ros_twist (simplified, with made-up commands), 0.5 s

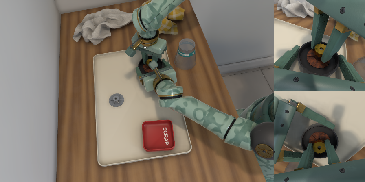R 566 -103 54, 0 -1 -100, 90 -45 1, 28. L 564 -99 34, 35 -86 -38, -93 -38 0, 94. Base. Camera 507 467 766, 12 -52 -84, -99 -7 -9

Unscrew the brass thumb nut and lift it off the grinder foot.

right_twist: {linear: {x: -0.001, y: 0.000, z: 0.001}, angular: {x: 0.00, y: 0.00, z: -0.06}}
right_gripper: {position: 0.043}
left_twist: {linear: {x: 0.000, y: 0.000, z: 0.000}, angular: {x: 0.00, y: 0.00, z: 0.00}}
left_gripper: {position: 0.083}
cmd_vel: {linear: {x: 0.000, y: 0.000}, angular: {z: 0.000}}
